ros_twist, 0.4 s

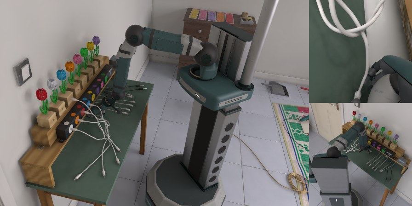R 506 -349 21, -3 -49 -87, 100 -7 0, 19, tips 17 23 107, 17 71 108, 7 44 74. Base. Camera 877 855 1040, -44 -68 -59, -86 50 7

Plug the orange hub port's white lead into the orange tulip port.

twist: {linear: {x: 0.003, y: -0.014, z: -0.013}, angular: {x: 0.00, y: 0.00, z: -0.02}}
gripper: {position: 0.012}
thumb: {thumb_x: 0.001, thumb_y: 0.014, thumb_z: 0.001}
index: {index_x: 0.002, index_y: -0.014, index_z: 0.000}
middle: {middle_x: 0.000, middle_y: 0.000, middle_z: 0.000}
cmd_vel: {linear: {x: 0.000, y: 0.000}, angular: {z: 0.000}}
